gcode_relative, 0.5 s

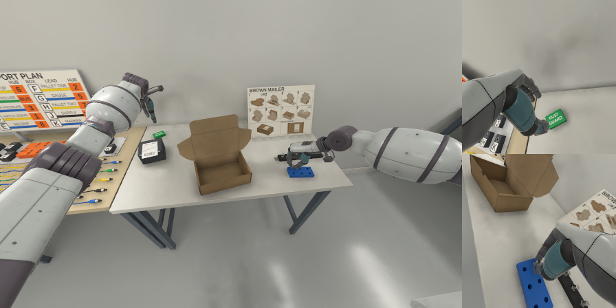R 640 -382 900, 0 -1 -100, 77 64 0, 0, tips 22 45 153, 24 71 155, 9 56 78. L 1023 356 997, 0 -1 -100, -88 -48 0, 61, tips 21 -17 153, 30 -99 154, 6 -99 154. Base. Head -7 45. Camera 176 -10 1483, 70 -9 -71, -12 -99 0

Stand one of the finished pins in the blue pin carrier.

T1 G91 G1 X-0.1 Y0.1 Z-3.5
T2 G91 G1 X0.0 Y0.0 Z0.0 A0.0 B0.0 C0.0 S60.8
